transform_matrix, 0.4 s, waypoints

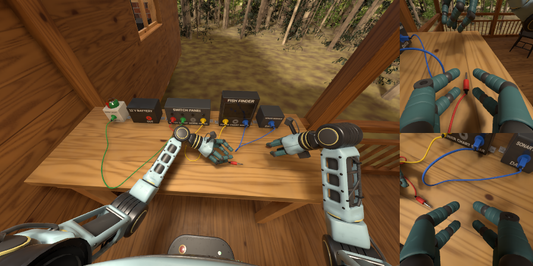R 481 -279 114, 44 24 -86, 47 -88 0, 20, tips 19 -18 131, 19 18 131, -19 18 131, -19 -18 131. L 458 -91 68, -10 -91 -39, -99 11 0, 20, tips 19 18 131, 19 -18 131, -19 -18 131, -19 18 131. Base. Camera 132 5 566, 67 5 -74, 8 -100 0
right matrix: 0.763 0.471 0.443 0.481 0.407 -0.882 0.238 -0.279 0.503 -0.001 -0.865 0.114; gripper: 0.020; thumb: 0.019 -0.018 0.131; index: 0.019 0.018 0.131; middle: -0.019 0.018 0.131; ring: -0.019 -0.018 0.131
left matrix: -0.038 -0.994 -0.098 0.458 -0.393 0.105 -0.914 -0.091 0.919 0.003 -0.395 0.068; gripper: 0.020; thumb: 0.019 0.018 0.131; index: 0.019 -0.018 0.131; middle: -0.019 -0.018 0.131; ring: -0.019 0.018 0.131
base: 0.000 0.000 0.000

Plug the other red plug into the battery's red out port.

right matrix: 0.763 0.471 0.443 0.481 0.408 -0.882 0.236 -0.279 0.502 0.000 -0.865 0.114; middle: -0.019 0.019 0.131
left matrix: -0.038 -0.994 -0.100 0.457 -0.388 0.107 -0.915 -0.096 0.921 0.004 -0.390 0.060; gripper: 0.019
